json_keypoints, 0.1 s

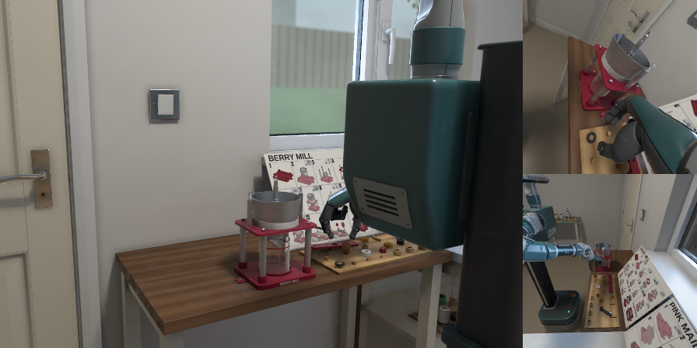R 435 -167 100, -1 0 -100, 61 80 0, 38, tips 15 20 125, 23 73 125, 6 73 126, -10 40 66, -21 39 59. Base. Camera -409 549 445, 86 -49 -18, -49 -87 2
{"arm": {"points": [435.8, -167.1, 220.2, 417.3, -189.6, 100.2, 452.3, -143.6, 100.2], "thumb": [15.2, 20.4, 124.6], "index": [23.5, 73.1, 125.3], "middle": [6.2, 73.2, 125.5], "ring": [-9.6, 40.0, 65.9], "little": [-21.0, 39.0, 59.5]}, "base": [0.0, 0.0, 0.000]}

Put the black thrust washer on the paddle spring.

{"arm": {"points": [436.0, -166.5, 180.1, 417.9, -189.0, 60.1, 453.1, -142.9, 60.2], "thumb": [15.3, 19.8, 124.6], "ring": [-9.7, 40.0, 65.7], "little": [-21.2, 39.5, 59.1]}}
